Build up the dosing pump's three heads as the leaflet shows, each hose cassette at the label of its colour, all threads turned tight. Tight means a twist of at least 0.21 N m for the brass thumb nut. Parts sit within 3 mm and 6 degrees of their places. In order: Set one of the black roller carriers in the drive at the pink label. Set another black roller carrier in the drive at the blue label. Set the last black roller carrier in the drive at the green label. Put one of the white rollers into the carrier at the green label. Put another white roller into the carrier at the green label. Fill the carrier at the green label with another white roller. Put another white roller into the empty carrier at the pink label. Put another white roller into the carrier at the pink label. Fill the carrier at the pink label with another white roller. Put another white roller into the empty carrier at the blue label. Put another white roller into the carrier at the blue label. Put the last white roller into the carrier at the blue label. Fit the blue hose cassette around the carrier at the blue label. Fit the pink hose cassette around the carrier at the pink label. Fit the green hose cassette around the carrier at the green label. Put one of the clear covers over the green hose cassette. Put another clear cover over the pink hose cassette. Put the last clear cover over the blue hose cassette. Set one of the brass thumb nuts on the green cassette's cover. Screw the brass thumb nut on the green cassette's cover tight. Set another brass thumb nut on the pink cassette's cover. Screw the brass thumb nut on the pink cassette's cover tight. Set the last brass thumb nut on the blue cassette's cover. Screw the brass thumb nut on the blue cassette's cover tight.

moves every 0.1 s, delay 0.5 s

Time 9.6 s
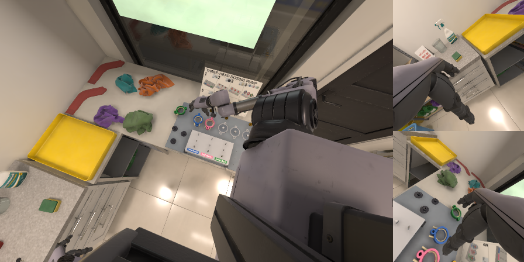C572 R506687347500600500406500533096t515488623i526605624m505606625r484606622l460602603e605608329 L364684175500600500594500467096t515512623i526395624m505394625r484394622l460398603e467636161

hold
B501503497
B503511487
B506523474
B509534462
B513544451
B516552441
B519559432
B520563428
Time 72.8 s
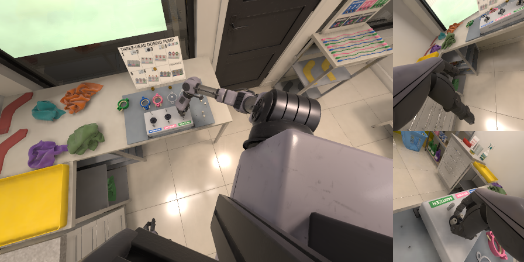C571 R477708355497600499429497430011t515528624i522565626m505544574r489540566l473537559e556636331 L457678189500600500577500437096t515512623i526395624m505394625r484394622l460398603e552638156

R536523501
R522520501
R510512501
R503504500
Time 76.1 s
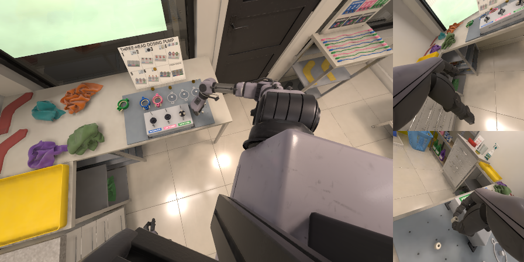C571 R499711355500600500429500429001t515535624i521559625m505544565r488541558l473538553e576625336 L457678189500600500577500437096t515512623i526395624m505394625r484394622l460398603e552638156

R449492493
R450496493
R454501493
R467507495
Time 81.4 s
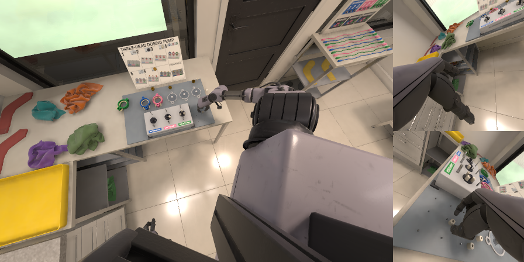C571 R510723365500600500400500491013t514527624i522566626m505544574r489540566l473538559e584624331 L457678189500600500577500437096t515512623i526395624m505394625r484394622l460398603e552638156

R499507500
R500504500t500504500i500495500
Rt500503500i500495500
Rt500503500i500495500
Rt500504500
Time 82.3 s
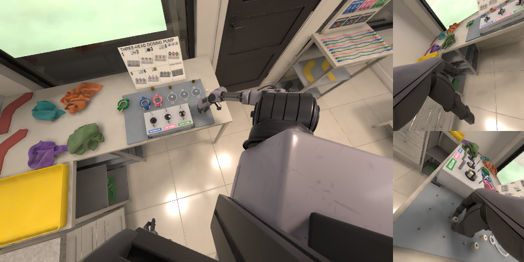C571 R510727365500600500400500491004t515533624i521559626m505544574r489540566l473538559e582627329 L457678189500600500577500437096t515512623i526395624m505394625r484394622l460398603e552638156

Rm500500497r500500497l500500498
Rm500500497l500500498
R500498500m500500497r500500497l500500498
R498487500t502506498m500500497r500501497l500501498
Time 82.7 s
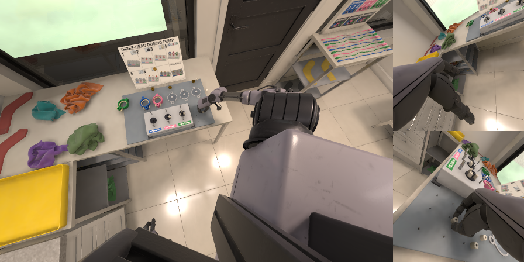C571 R510727365500600500400500491002t515533624i521557625m505544572r489540564l473538558e582627329 L457678189500600500577500437096t515512623i526395624m505394625r484394622l460398603e552638156

R494475500
R482467497m500501498l500501498
R469466494r500501499
R458471491
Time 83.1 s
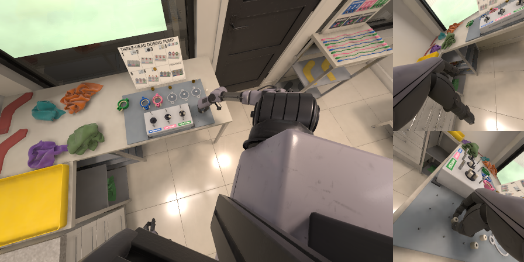C571 R510727365500600500400500491001t514534624i521557626m505544568r489540561l473538555e582627329 L457678189500600500577500437096t515512623i526395624m505394625r484394622l460398603e552638156

R453478491
R449484490
R448487490
R448489490
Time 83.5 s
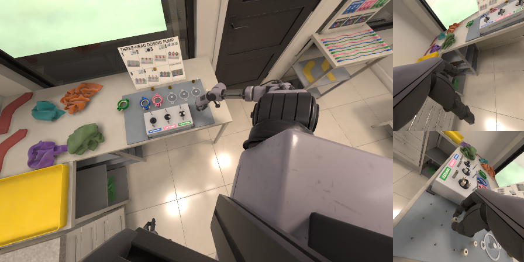C571 R505716365500600500400500491002t515534624i521557626m505544565r488541558l473539553e585622332 L457678189500600500577500437096t515512623i526395624m505394625r484394622l460398603e552638156

R448490490
R448491490
R449492490
R449496490
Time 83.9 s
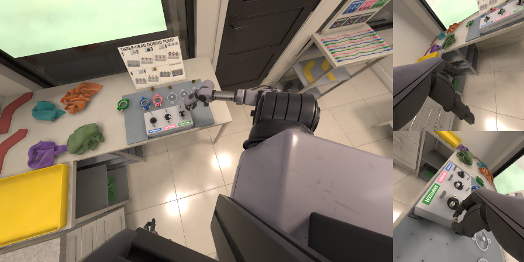C571 R485707361500600500400500491002t515534624i521557626m505545565r488542557l473539552e578629330 L457678189500600499577500437096t515512623i526395624m505394625r484394622l460398603e552638156

R452500491
R465507493
R480512496
R494510499
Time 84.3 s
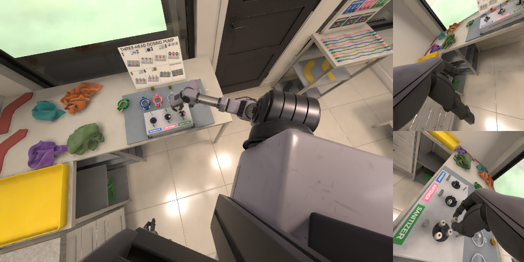C571 R463703357500600500400500491002t515534624i521557626m505545565r488542557l473539552e559641323 L457678189500600499577500437096t515512623i526395624m505394625r484394622l460398603e553638156

R499504500
hold
hold
hold
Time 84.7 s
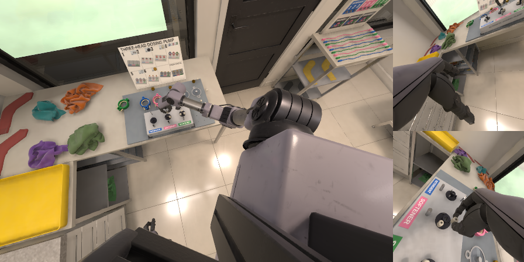C571 R446704354500600499400500491002t515534624i521557626m505545565r488542557l473539552e539645316 L457678189500600499577500437096t515512623i526395624m505394625r484394622l460398603e553638156

R500501501500500502500
R500502501499500503500
R501503501499500503500
R500504501499500503500
R500507501499500502500
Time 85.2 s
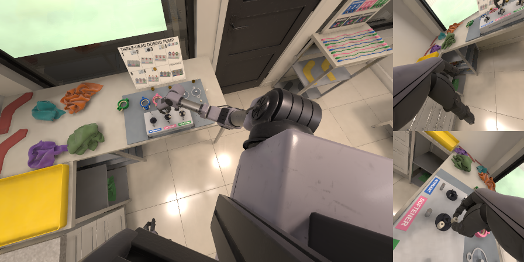C571 R445706353500600500400500491002t515534624i521557626m505545565r488542557l473539552e536646314 L457678189500600500577500437096t515512623i526395624m505394625r484394622l460398603e552638156

R501510500t501505499i500494498
R500510500t500502500i500498500
R500508500t500499500i500501500
R500504500
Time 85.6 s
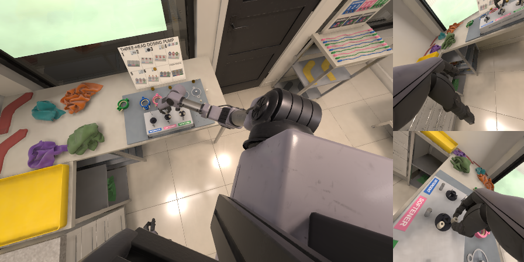C571 R445707354496600499400496491002t515534624i521557626m505545565r488542557l473539552e537646315 L457678189500600500577500437096t515512623i526395624m505394625r484394622l460398603e552638156

Rt500499500i500501500
Rt500499500i500501500
Rt500497500i500503500
Rt500496500i500504500
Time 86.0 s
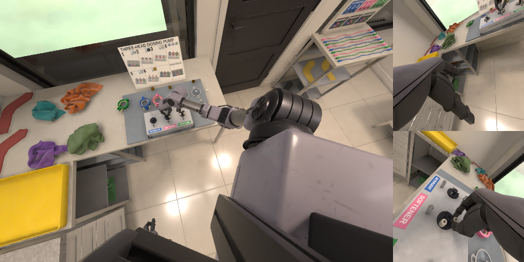C571 R445711354495600498400495491003t515533624i521558626m505545565r488542557l473539552e536646315 L457678189500600500577500437096t515512623i526395624m505394625r484394622l460398603e552638156

Ri500505500m500499504r500499504l500499503
Rt500499500m500499507r500499505l500499505
Rm500499507r500499506l500499505
R500498500r500499505l500500504
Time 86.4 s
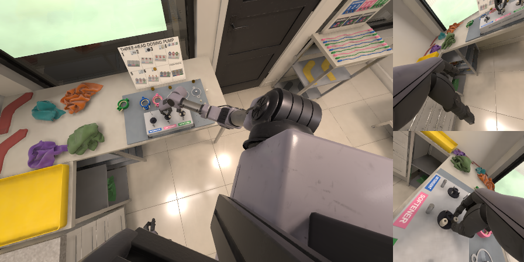C571 R445712354495600498400495491005t515532624i522559626m505545565r488542557l473539552e536646315 L457678189500600500577500437096t515512623i526395624m505394625r484394622l460398603e552638156

R502488501m500500502
R507477503t500499500i500501499m500500502
R522475510t500498500
R537482516i500501500
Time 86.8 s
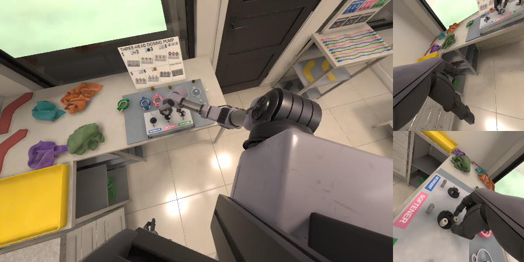C571 R445712354495600498400495491011t515529624i522564626m505544570r489541562l473538556e536646315 L457678189500600500577500437096t515512623i526395624m505394625r484394622l460398603e552638156

R548490521500500499500
R550496521500500499500
R551500522500500499500
R550503522500500499500
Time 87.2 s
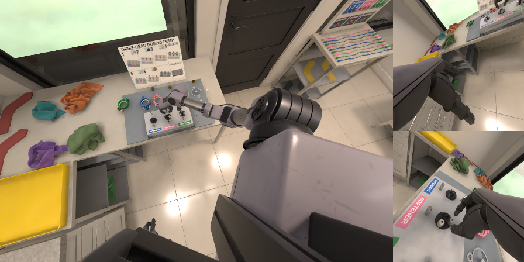C571 R447705355495600498400495492011t515528624i522565625m505543574r489540566l473538559e539645316 L457678189500600500577500437096t515512623i526395624m505394625r484394622l460398603e552638156

R551504522500500498500
R551504522
R551505522500500499500
R550507522501500499500
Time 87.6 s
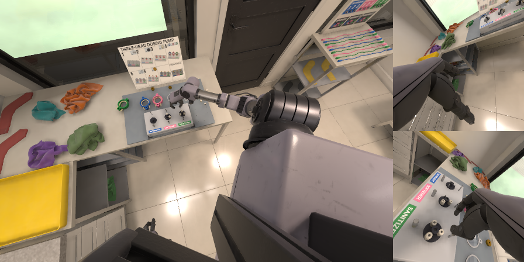C571 R467701363496600499400496492013t515527624i522566626m505543574r489540566l473538559e559638326 L457678189500600500577500437096t515512623i526395624m505394625r484394622l460398603e552638156

R549512521501500498500
R546519520
R539529517
R531537513
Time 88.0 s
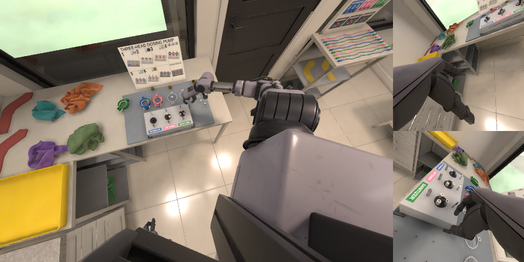C571 R488703372498600499400498492013t515527624i522566626m505543574r489540566l473538559e575624337 L457678189500600500577500437096t515512623i526395624m505394625r484394622l460398603e552638156

R517535506
R507528502
R501516501
hold
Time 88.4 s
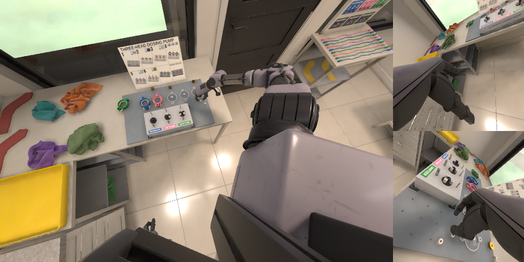C571 R508709381500600500400500492013t515527624i522566626m505543574r489540566l473538559e582612344 L457678189500600500577500437096t515512623i526395624m505394625r484394622l460398603e552638156

hold
R501500500
hold
R500500500
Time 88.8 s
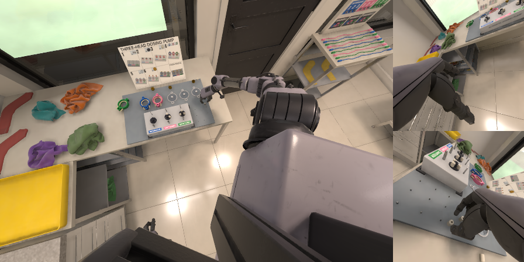C571 R515722384499600500400499492013t515527624i522566626m505543574r489540566l473538559e577621340 L457678189500600500577500437096t515512623i526395624m505394625r484394622l460398603e552638156

hold
hold
R500505500
R500509499t500502500i500498500
R500510499t500505500i499495500
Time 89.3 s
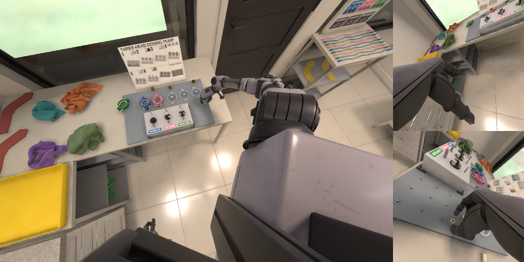C571 R515723384500600500400500492013t515527624i522566626m505543574r489540566l473538559e576622339 L457678189500600500577500437096t515512623i526395624m505394625r484394622l460398603e552638156

R499507499
R500504500t500504500i499495500
R500501500t500504500i499495500
Ri499495500
Rt500504500i499494500
Rt501502499i500496498
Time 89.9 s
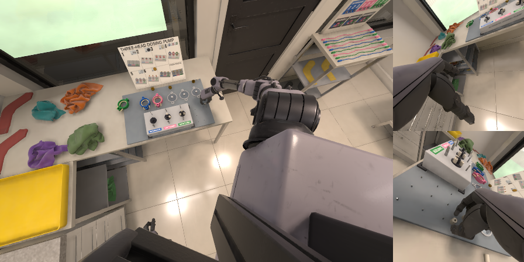C571 R515726383500600500400500492010t515529624i522564626m505543574r489540566l473538559e573625338 L457678189500600500577500437096t515512623i526395624m505394625r484394622l460398603e552638156

Rt501507498i499493497m500500497r500500498l500500498
Rr500500497
Rt501508498i499493498m500500497r500500497l500500498
Rm500500497r500500497l500500498
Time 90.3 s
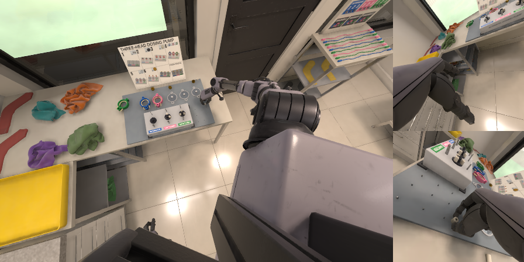C571 R515727383500600500400500492003t515533624i521558626m505543574r489540566l473538559e573625337 L457678189500600500577500437096t515512623i526395624m505394625r484394622l460398603e552638156

Rt502507498m500500497r500500497l500500498
R500498500m500500497r500500497l500500498
R499486500
R497473499m500500497r500501498l500501498
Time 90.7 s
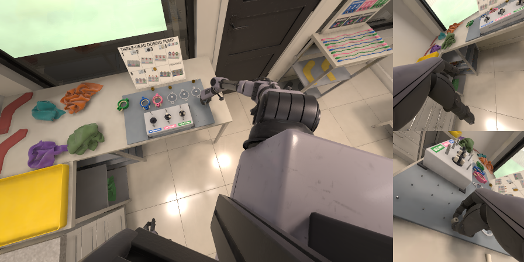C571 R515727383500600500400500492001t514534624i521556625m505543572r489540564l473538557e573625337 L457678189500600500577500437096t515512623i526395624m505394625r484394622l460398603e552638156

R488464494
R477462488500501500500
R471470484499504500500m500501498r500501499l500501499
R469480483499509500500
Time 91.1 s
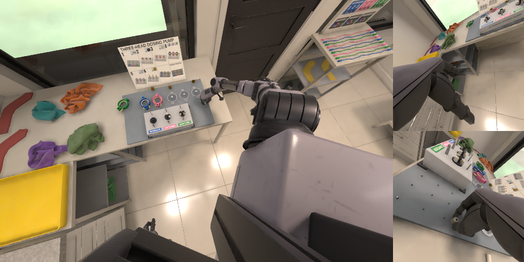C571 R515727383500600500400500492001t514534624i521557626m505543568r489540560l473538555e573625337 L457678189500600500577500437096t515512623i526395624m505394625r484394622l460398603e552638156

R465488480500514500500
R459492478500517500500
R454494476500517501500
R452496476501515501500
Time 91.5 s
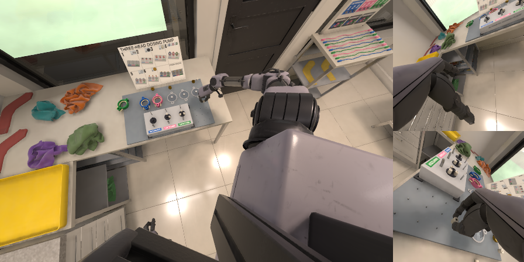C571 R510713381500600501400500492001t514534624i521557626m505543566r488541558l473539553e581615342 L457678189500600500577500437096t515512623i526395624m505394625r484394622l460398603e552638156

R451498475501514500500
R452499475500514500500
R452499475500514500500
R453499475501514500500
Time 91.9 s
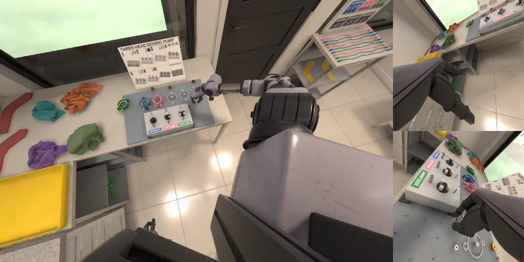C571 R496707373501600500400501509001t514534624i521557626m505544564r488542557l472540552e582621336 L457678189500600499577500437096t515512623i526395624m505394625r484394622l460398603e552638156

R454499476501516500500
R457499478501517500500
R461499480500513500500
R465500482500509500500
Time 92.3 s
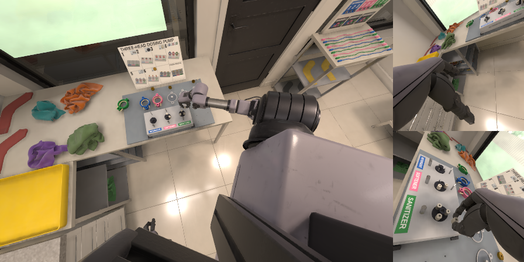C571 R475706363500600499405500530001t514534624i521557626m505544564r488542557l472540552e569640319 L457678189500600499577500437096t515512623i526395624m505394625r484394622l460398603e553638156

R474502487
R482504490
R492504495
hold
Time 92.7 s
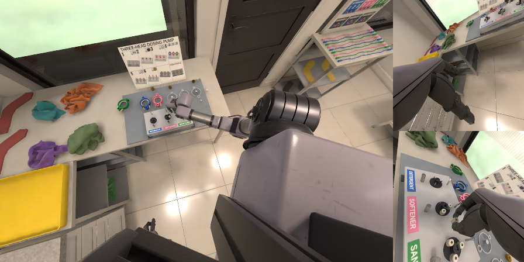C571 R456705353500600500414500551001t514534624i521557626m505544564r488542557l472540552e548650302 L457678189500600499577500437096t515512623i526395624m505394625r484394622l460398603e553638156

hold
hold
R500500500
hold
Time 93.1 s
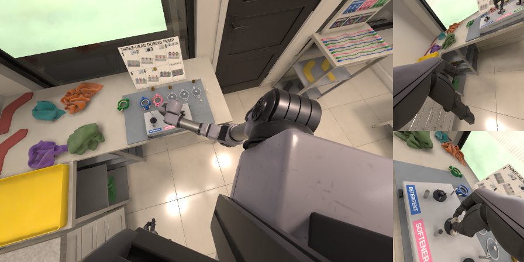C571 R445706347500600499418500557001t514534624i521557626m505544564r488542557l472540552e535652294 L457678189500600500577500437096t515512623i526395624m505394625r484394622l460398603e553638156

hold
R500501500501500501500
R500502500502500502500
R501503499502501503500
R500503499501501503500
R500506500501500502500
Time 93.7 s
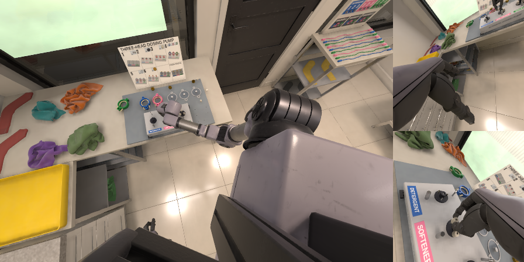C571 R444706346500600500418500557001t514534624i521557626m505544564r488542557l472540552e535651293 L457678189500600500577500437096t515512623i526395624m505394625r484394622l460398603e552638156

R500510500t502505499i499494498
R500510500t501502499i500498499
R500507500t500499500i500501500
hold
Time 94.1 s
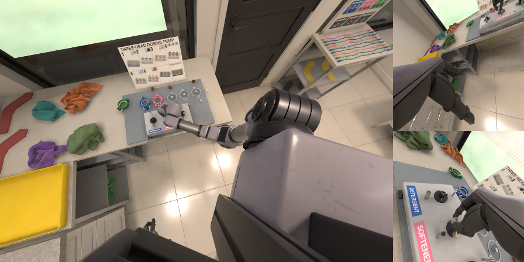C571 R444707346497600502419496558001t514534624i521557626m505544564r488542557l472540552e536652292 L457678189500600500577500437096t515512623i526395624m505394625r484394622l460398603e552638156

R500501500t500499500i500501500
Rt500499500i500501500
Rt500497500i500503500
Rt500495500i500507500m500499503r500499503l500499502
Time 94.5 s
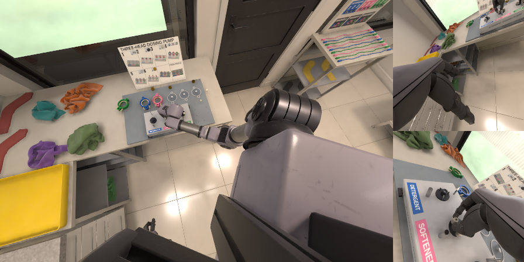C571 R444711346496600502418495558003t514533624i521557626m505544564r488542557l472540552e536652292 L457678189500600500577500437096t515512623i526395624m505394625r484394622l460398603e552638156

Rt501496500i501505500m500500506r500499505l500499504
Rt501499500m500500506r500499506l500498505
Rm500500506r500499505l500499504
R500498500l500499503
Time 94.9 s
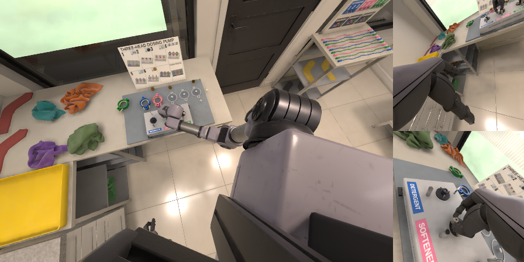C571 R444711346496600503418495558005t514532624i521559626m505544564r488542557l472540552e536652292 L457678189500600500577500437096t515512623i526395624m505394625r484394622l460398603e552638156

R502486501m500500503r500500502
R506474504t500499500i500501499
R518470514t500498500
R532475523i500502500
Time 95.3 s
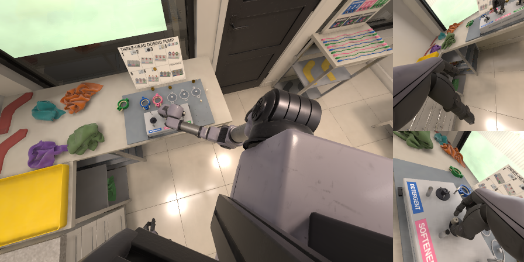C571 R444711346496600503418495558011t515528624i522564626m505544570r489541563l473538557e536652292 L457678189500600500577500437096t515512623i526395624m505394625r484394622l460398603e552638156

R542485530499500499500
R545495531
R546501532499500499500
R548505533
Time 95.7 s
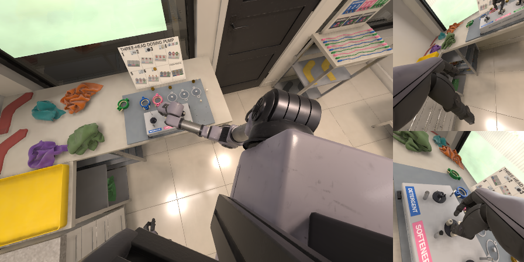C571 R445704347495600503419495558011t515528624i522565625m505544574r489540566l473537559e538652293 L457678189500600500577500437096t515512623i526395624m505394625r484394622l460398603e552638156

R547506534499500499500
R547507533499500498500
R546507532
R547510532500500499500
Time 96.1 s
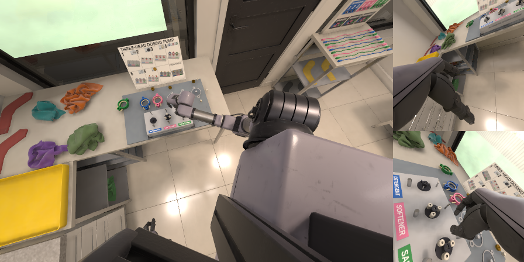C571 R463699359496600502418496558014t515527624i522566626m505544574r489540566l473537559e554649305 L457678189500600500577500437096t515512623i526395624m505394625r484394622l460398603e552638156

R545515532500500499500
R542521530499500499500
R536531525
R529539520
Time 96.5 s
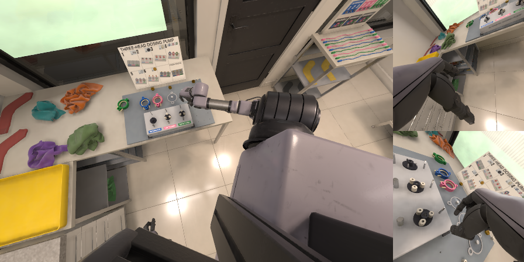C571 R482701373498600501418498558014t515527624i522566626m505544574r489540566l473537559e572638321 L457678189500600500577500437096t515512623i526395624m505394625r484394622l460398603e552638156

R517537511
R506529504
R501517501501500499500
hold
